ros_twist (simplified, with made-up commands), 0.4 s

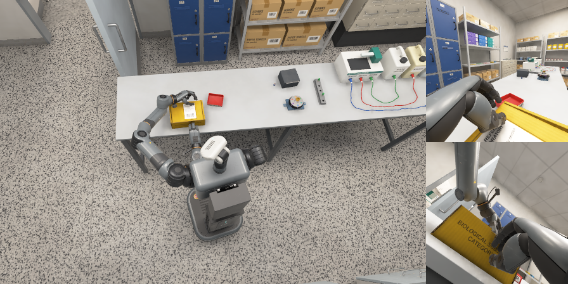R 463 43 951, 83 -15 -53, 52 -10 85, 14, tips 17 32 123, 25 62 124, 6 63 125, -13 40 67. L 620 -16 1010, -30 -63 -72, -67 68 -32, 22, tips 19 -30 123, 25 -68 124, 6 -68 124, -13 -40 67. Base. Camera -316 195 2639, 35 -14 -93, -30 -95 3

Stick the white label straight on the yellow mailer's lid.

right_twist: {linear: {x: 0.000, y: 0.000, z: 0.000}, angular: {x: 0.00, y: 0.00, z: 0.00}}
right_gripper: {position: 0.015}
right_thumb: {thumb_x: 0.000, thumb_y: 0.000, thumb_z: 0.000}
right_index: {index_x: 0.000, index_y: 0.000, index_z: 0.000}
right_middle: {middle_x: 0.000, middle_y: 0.000, middle_z: 0.000}
right_ring: {ring_x: 0.000, ring_y: 0.000, ring_z: 0.000}
left_twist: {linear: {x: -0.105, y: 0.021, z: -0.006}, angular: {x: 0.00, y: 0.00, z: 0.00}}
left_gripper: {position: 0.028}
left_thumb: {thumb_x: -0.002, thumb_y: 0.006, thumb_z: -0.001}
left_index: {index_x: 0.000, index_y: 0.000, index_z: 0.000}
left_middle: {middle_x: 0.000, middle_y: 0.000, middle_z: 0.000}
left_ring: {ring_x: 0.000, ring_y: 0.000, ring_z: 0.000}
cmd_vel: {linear: {x: 0.000, y: 0.000}, angular: {z: 0.000}}
